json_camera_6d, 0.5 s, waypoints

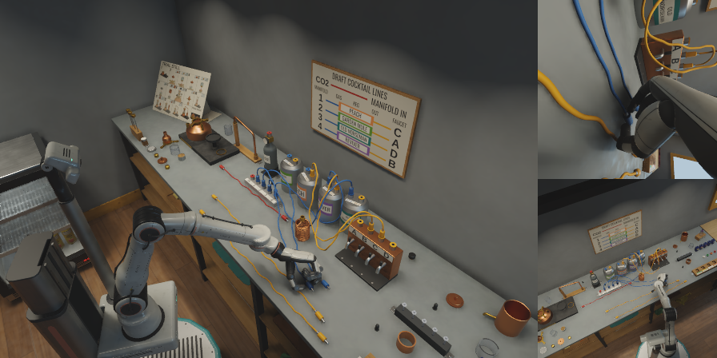R 162 431 1437, 32 95 -4, 91 -30 29, 15, tips 23 41 154, 24 93 156, 9 62 105, -14 57 94, -30 56 85. Base. Camera 2029, -6 -79 -61
{"arm": {"position": [0.162, 0.431, 1.437], "rotation": [-0.262, 0.127, 0.957, 0.909, -0.300, 0.289], "gripper": 0.015, "thumb": [0.023, 0.041, 0.154], "index": [0.024, 0.093, 0.156], "middle": [0.009, 0.062, 0.105], "ring": [-0.014, 0.057, 0.094], "little": [-0.030, 0.056, 0.085]}, "base": [0.000, 0.000, 0.000]}

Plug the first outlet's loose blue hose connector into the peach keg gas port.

{"arm": {"position": [0.163, 0.433, 1.437], "rotation": [-0.264, 0.128, 0.956, 0.909, -0.298, 0.291], "gripper": 0.006, "thumb": [0.024, 0.046, 0.154], "index": [0.026, 0.085, 0.156], "middle": [0.009, 0.062, 0.106], "ring": [-0.014, 0.057, 0.093], "little": [-0.030, 0.056, 0.085]}, "base": [0.000, 0.000, 0.000]}
